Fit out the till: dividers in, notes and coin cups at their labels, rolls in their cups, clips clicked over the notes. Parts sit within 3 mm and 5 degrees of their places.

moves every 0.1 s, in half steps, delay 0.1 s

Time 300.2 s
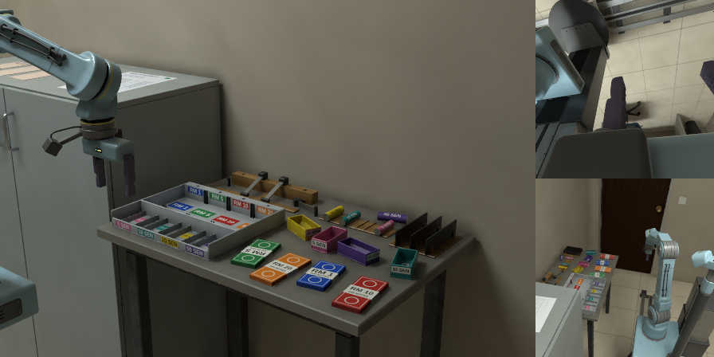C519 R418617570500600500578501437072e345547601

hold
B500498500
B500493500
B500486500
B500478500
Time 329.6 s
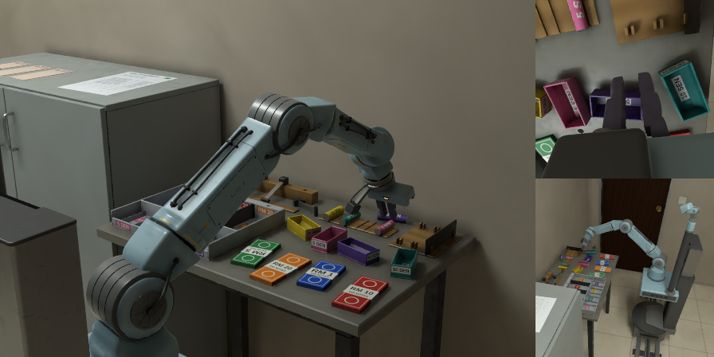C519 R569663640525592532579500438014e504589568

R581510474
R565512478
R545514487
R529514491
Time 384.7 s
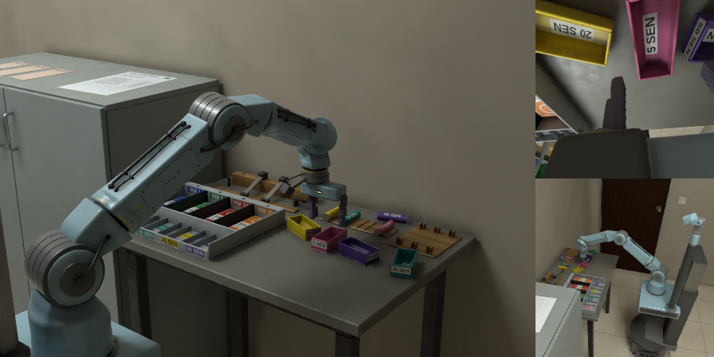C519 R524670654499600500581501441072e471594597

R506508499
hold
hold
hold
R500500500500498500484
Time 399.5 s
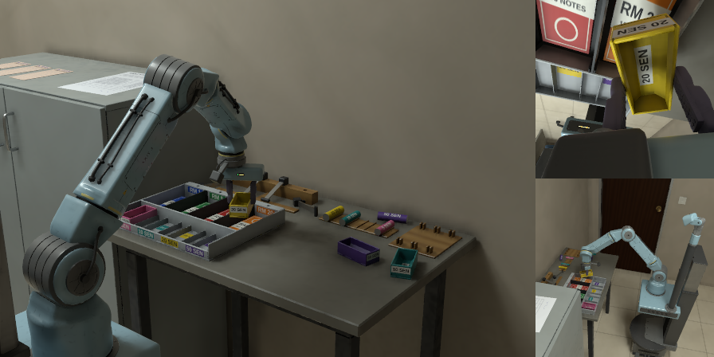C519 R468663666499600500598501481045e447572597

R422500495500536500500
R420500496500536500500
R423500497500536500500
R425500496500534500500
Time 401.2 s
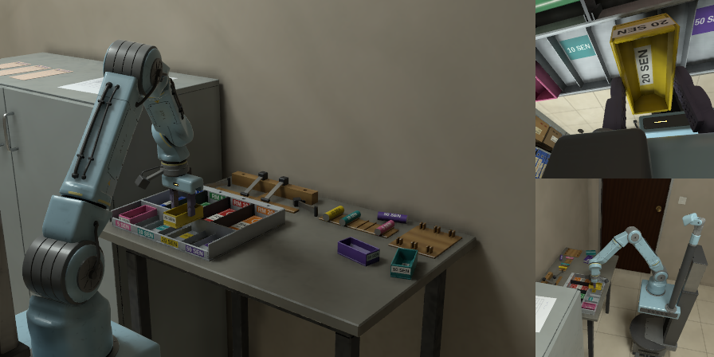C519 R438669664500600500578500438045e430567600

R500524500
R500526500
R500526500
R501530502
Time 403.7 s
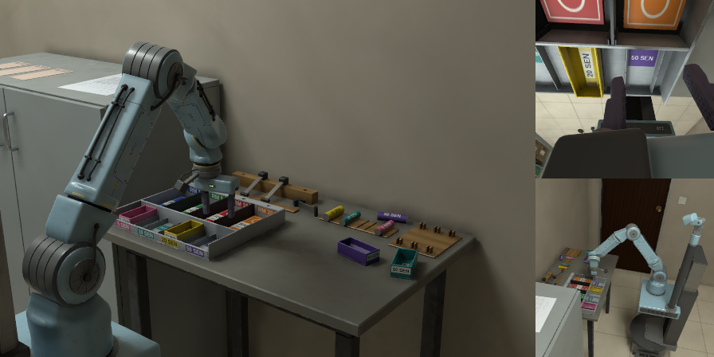C519 R466666655500600500595500469056e445567592

R600500466500462500500e561516469
R598500467500462500500e561518469
R600500466500464500500
R598500467500464500500
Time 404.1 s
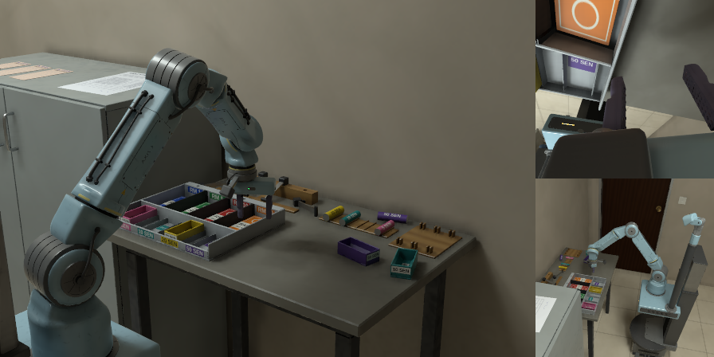C519 R485666648499600500600501494056e457571586

R598500467500464500500
R598500467500464500500
R598500467500464500500
R596502468500464500500
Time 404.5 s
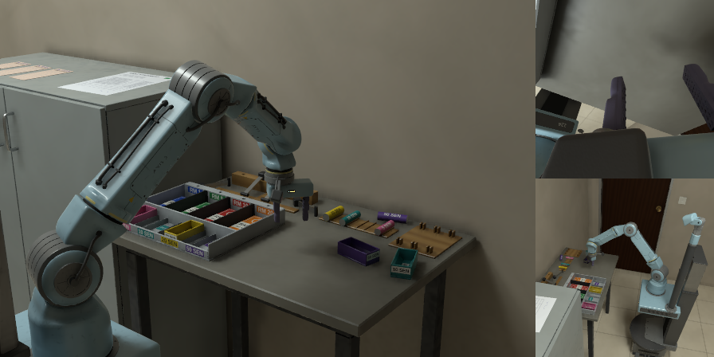C519 R507666641499600500598501521056e469577580

R598502467502464499500
R596504468502464499500
R595506469499464498500
R585510472499468498500
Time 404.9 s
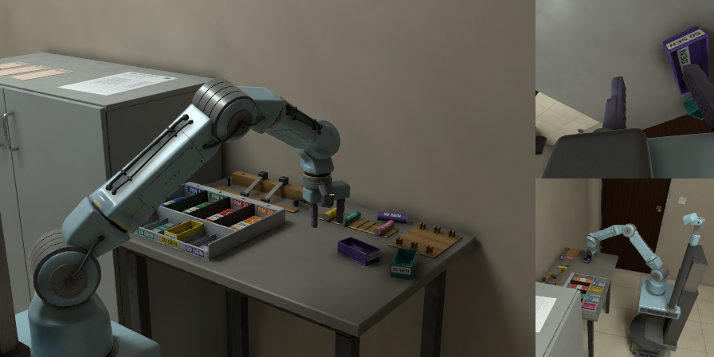C519 R528667634499600501589500546056e479587577

R569510476500474500500
R553512480500480500500
R537516489500486500500
R523514492500492500500
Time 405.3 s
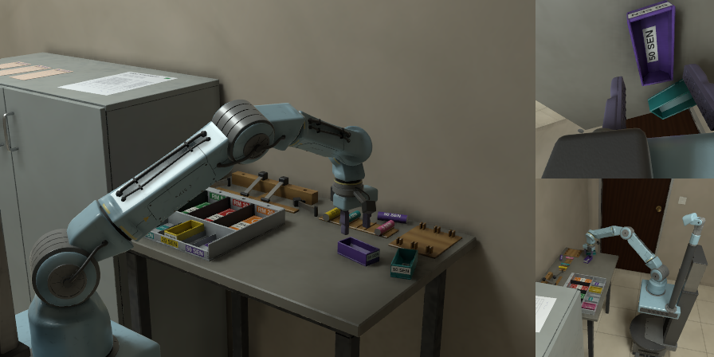C519 R542669629499600500579501562056e485595576

R511512496
hold
hold
hold
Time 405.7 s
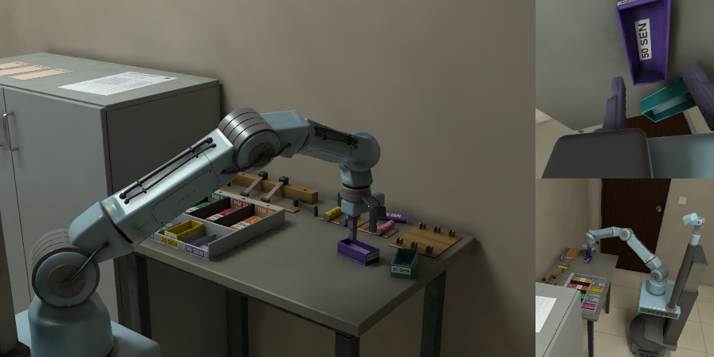C519 R544671628499600500577501564056e486597576

hold
R495510507
R491520512
R491530512
R495534507
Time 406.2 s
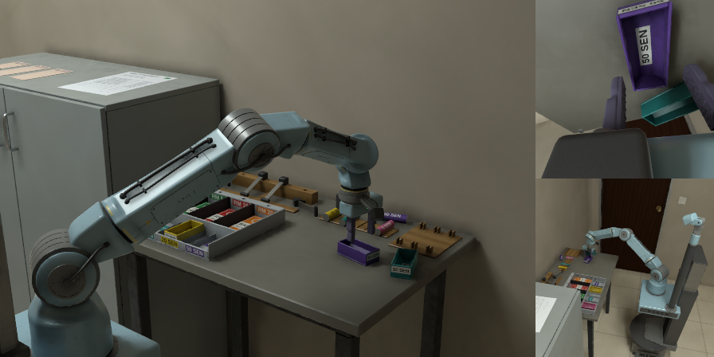C519 R542675630499600500577501563056e486598577

R500532504
R502524504
R504516503
hold
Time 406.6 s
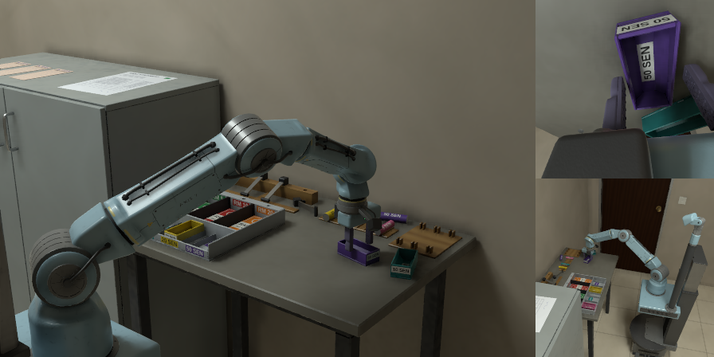C519 R543680631499600500577501563056e488601578

R500504500
R500500500
hold
hold
R500500500500498500487
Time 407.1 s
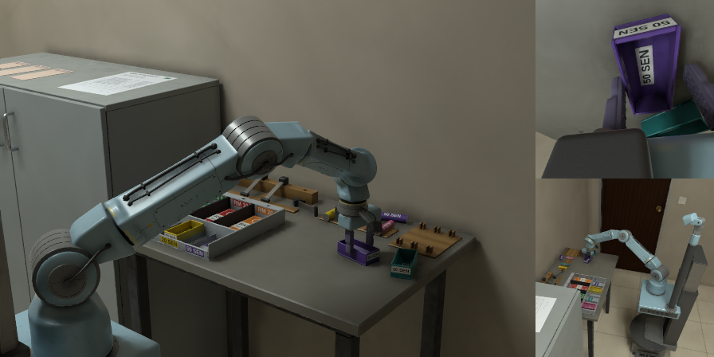C519 R543681631499600500577501563056e488601578

hold
hold
hold
R500500500500502500495
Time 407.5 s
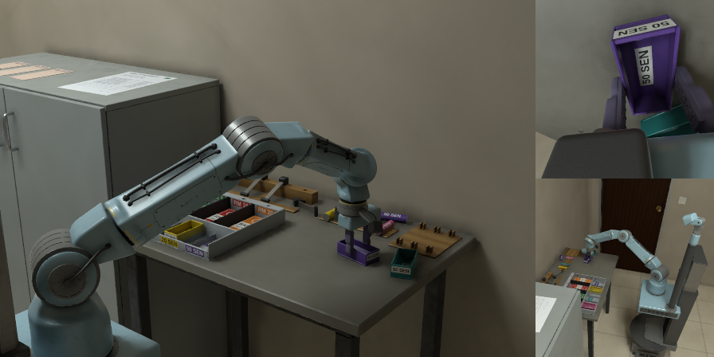C519 R543681631499600500577501564045e488601578

hold
R500498500
R500486500
R498470501
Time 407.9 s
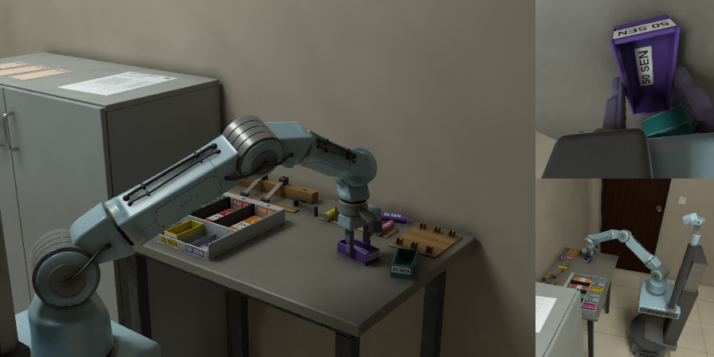C519 R543680631499600500577501563045e487601578

R489452504500504500500
R478444505500510500500e481464490
R461446508500518500500
R445456512500524500500
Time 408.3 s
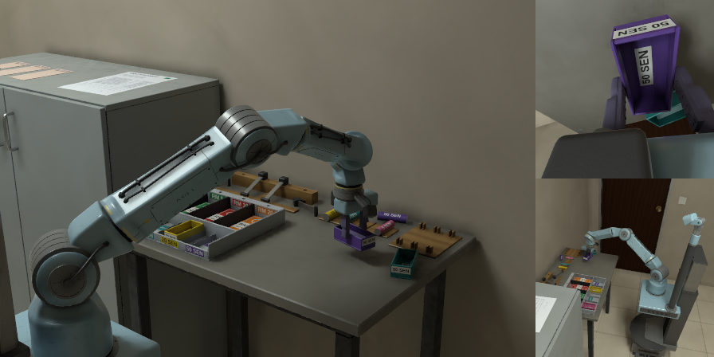C519 R536668632499600500583500555045e483593577

R430466518500530500500
R423474517500534500500
R420482516500536500500
R417488518500536500500
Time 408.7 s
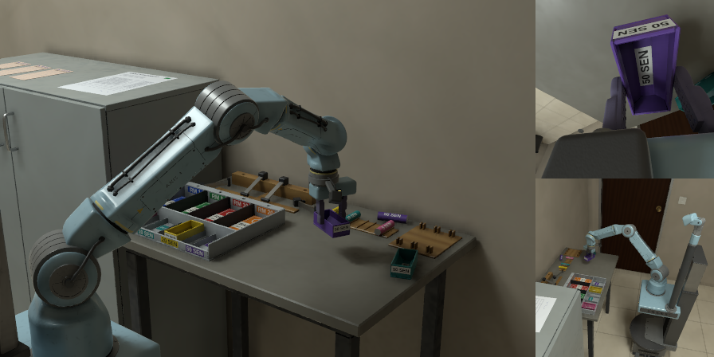C519 R522663636500600500593500535045e474581577

R418494517498536501500
R421498518498536501500
R419500519500536500500
R418500517500536500500
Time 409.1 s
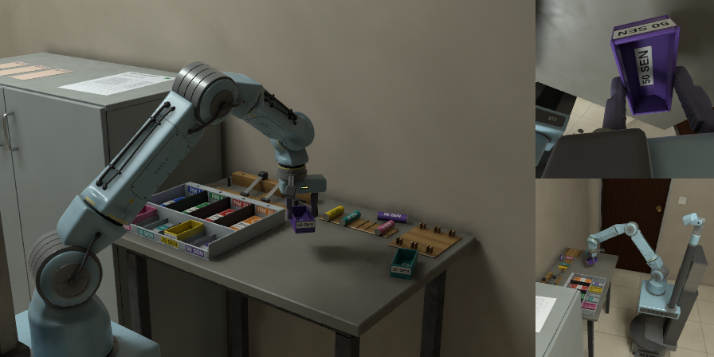C519 R504662640500600500600500509045e464573580

R418498517500536500500
R419500519500536500500
R419500519500536500500
R418500517500536500500
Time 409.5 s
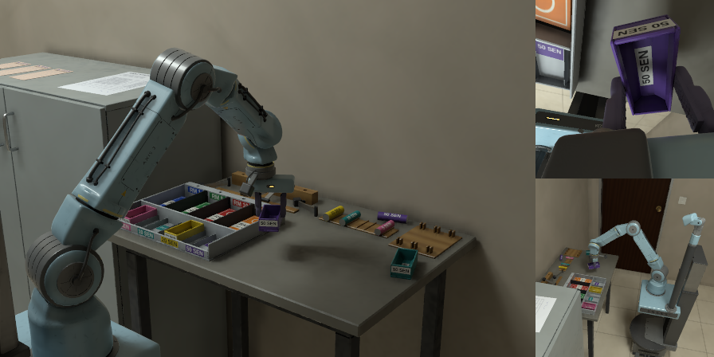C519 R486662644500600500598500482045e454567583

R417500518501536502500
R419502519501536502500
R423506517500536500500
R425508516498534501500
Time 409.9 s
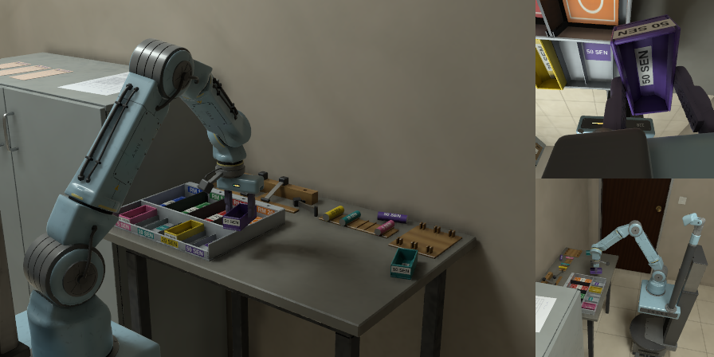C519 R469663648500600500589500455045e444564587

R435508515498528501500
R448510513500522500500
R462512509500518500500
R473514505500512500500
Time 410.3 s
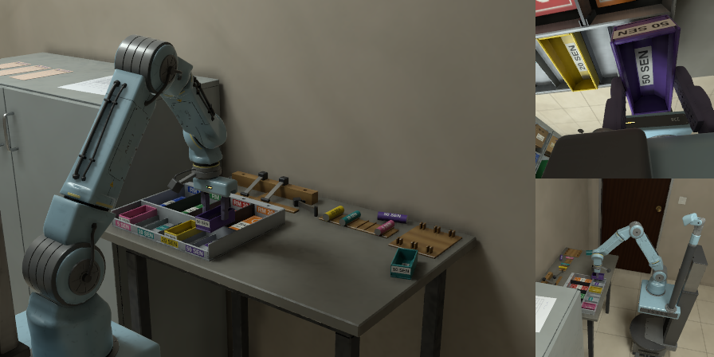C519 R457665650500600500580500440045e437563590

R486512503500506500500
R494508501
hold
R500502500
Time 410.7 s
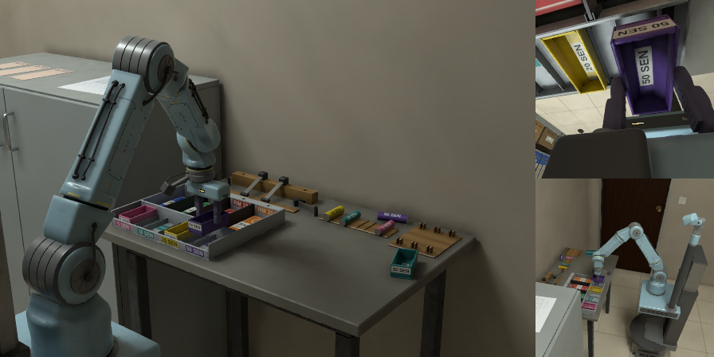C519 R455667651500600500578500438045e437563591

hold
hold
R500504500
R500510500
R500518500
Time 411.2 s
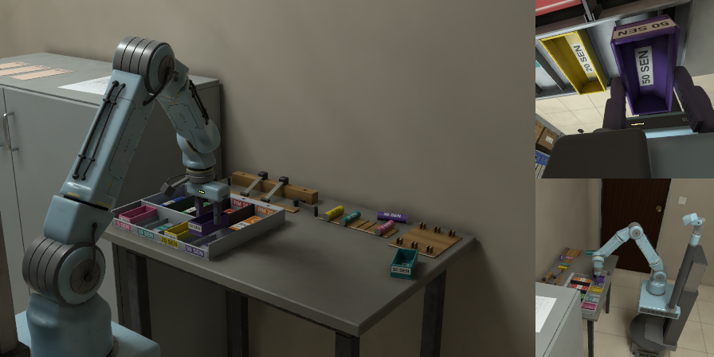C519 R455669651500600500578500438045e437564592

R500524500
R500526500502500499500
R501528502e515512510
R501530502
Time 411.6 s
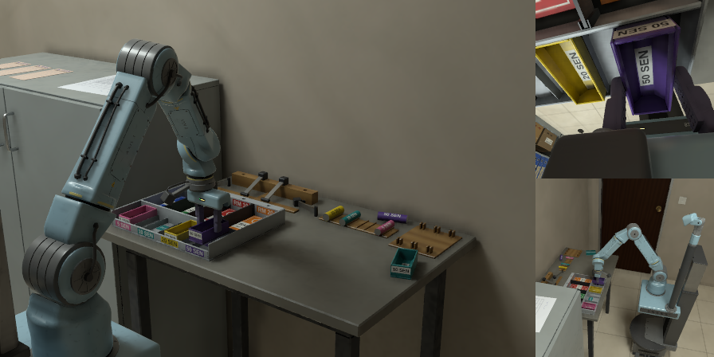C519 R455674651500600500578500438045e439566594

R502532499
R499526498
R500518500
hold
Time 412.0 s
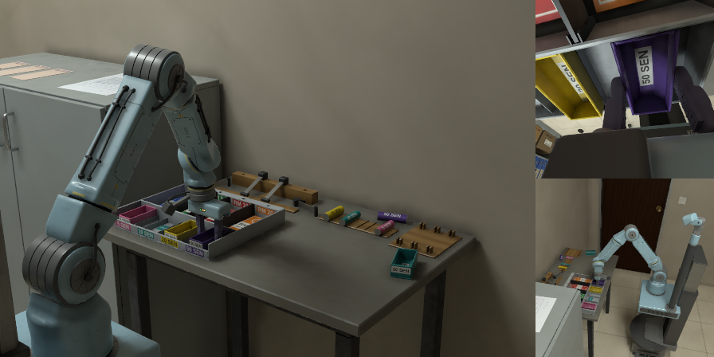C519 R455679651500600500578500438045e441568597

R500502500
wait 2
R500502500500500500510
R500502500500500500508
hold
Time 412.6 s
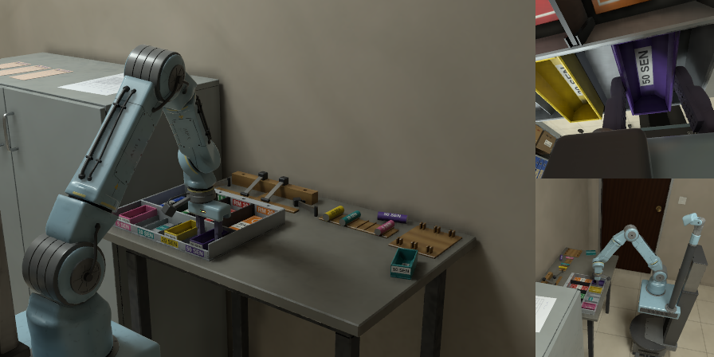C519 R455680651500600500578500438053e441569597

hold
R500490500
R498476501
R498462501
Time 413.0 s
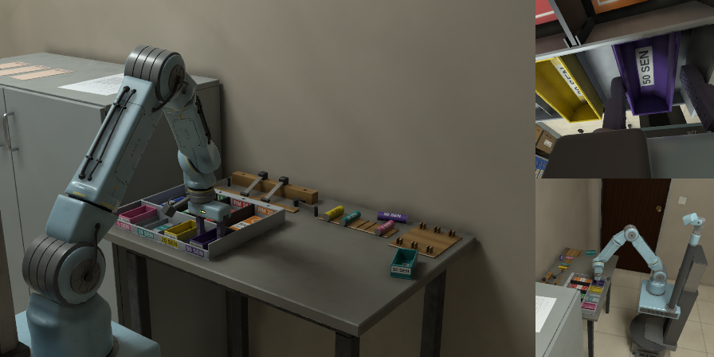C519 R455678651500600500578500438053e440567596

R503454501
R519456494500498500500
R543468488502496499500
R571478479504494498500
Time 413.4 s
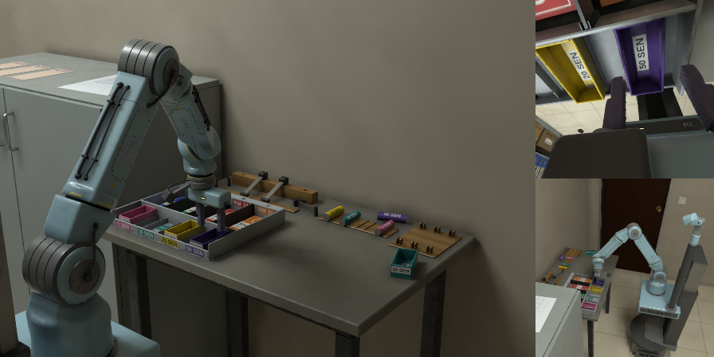C519 R458669650500600501579500439053e440564591

R590484473506492499500
R602488469508492498500
R605494467507492496500
R605498467507490496500
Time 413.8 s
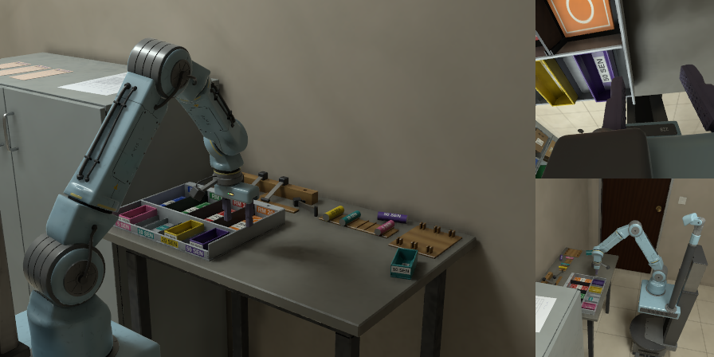C519 R480666643502600506583502444053e449565584

R605500467505490497500
R606500469505492497500
R604500470507492496500
R605500467507492496500
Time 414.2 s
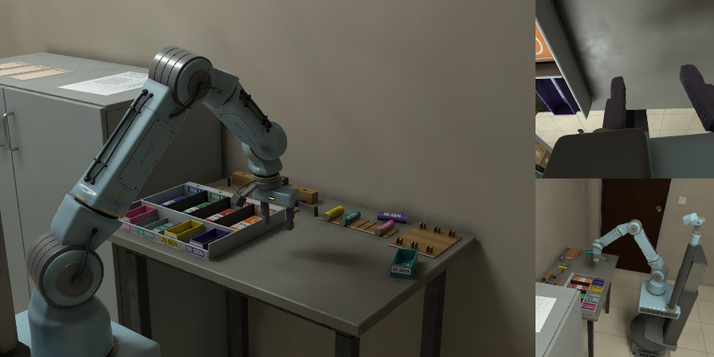C519 R503666637503599511587503450053e460569577

R605500467507490496500
R605500467507490496500
R605500467507492496500
R604500468507492496500
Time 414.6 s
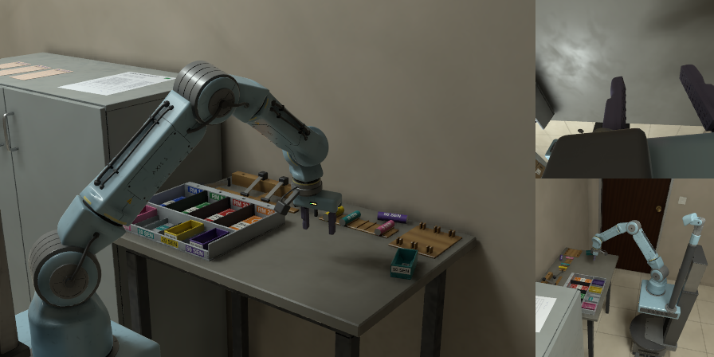C519 R524666630505599516590503456053e472577571

R605502467506492494500e557550471
R605504467506492494500
R602506469507492496500
R590508473505492497500
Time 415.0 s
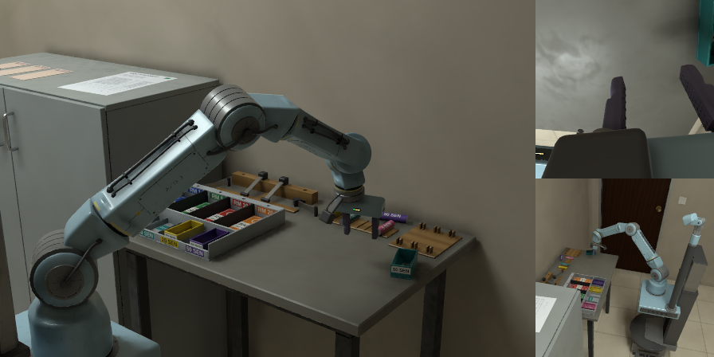C519 R549667622507597521593502463053e484588566

R576510477504494495500
R558512484504496495500
R542516489
R525516491502498499500
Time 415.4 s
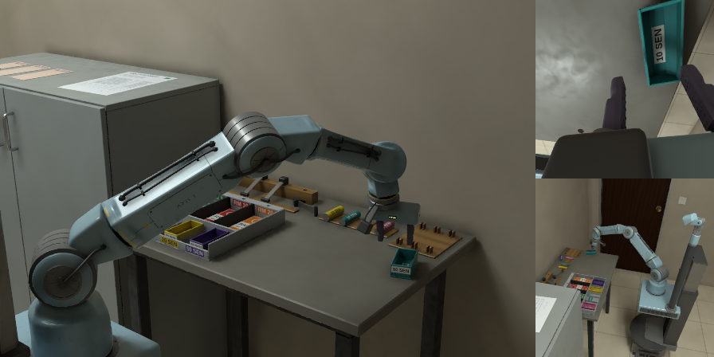C519 R562669619508597524594501466053e491599565

R510510497
R502504499
hold
R500502500
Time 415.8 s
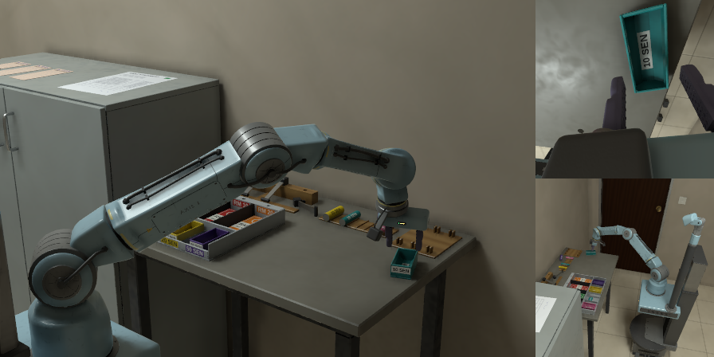C519 R564671618508597525594501467053e492601565

hold
hold
R504510507500500500503
R505520513
R505530513
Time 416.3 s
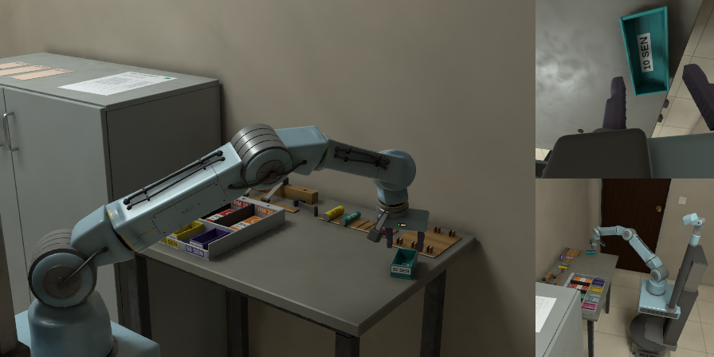C519 R565674620508597525594501467056e493603566

R507530508
R506532503
R504524500
R502514499
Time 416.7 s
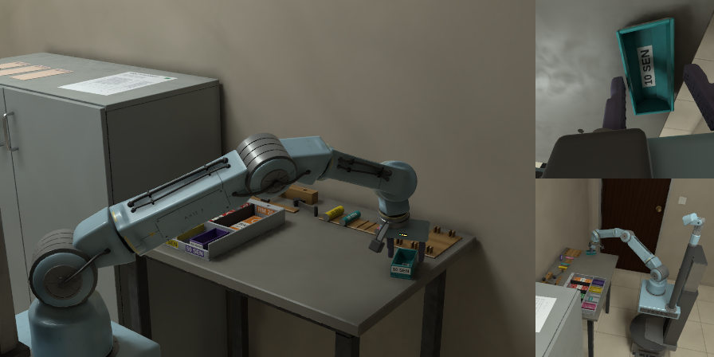C519 R566679620508597525594501467056e494607567

R502508499
hold
hold
hold
R500500500500500500487
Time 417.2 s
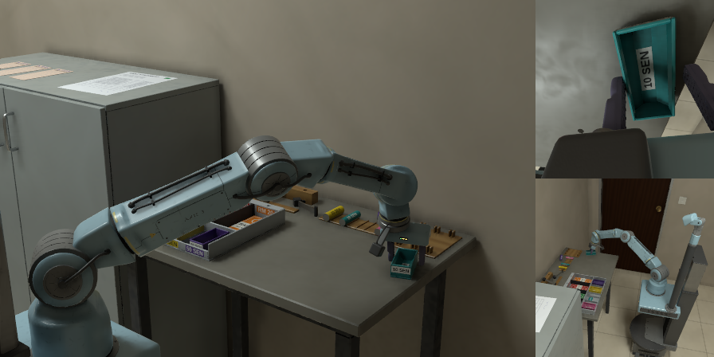C519 R566681620508597525594501467056e495608567

hold
hold
R500500500500500500495
hold
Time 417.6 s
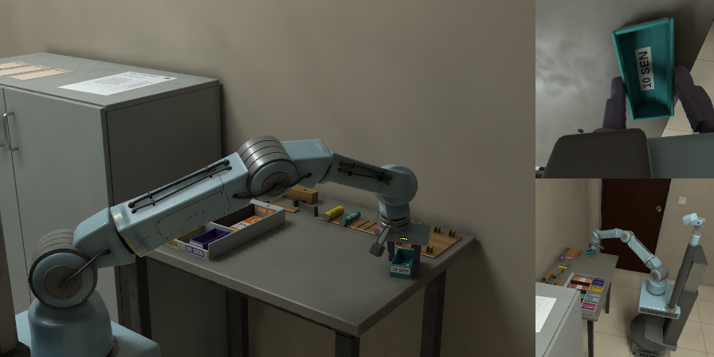C519 R566681620508597525594501467045e495608567

hold
R500492500
R500476500
R493456504
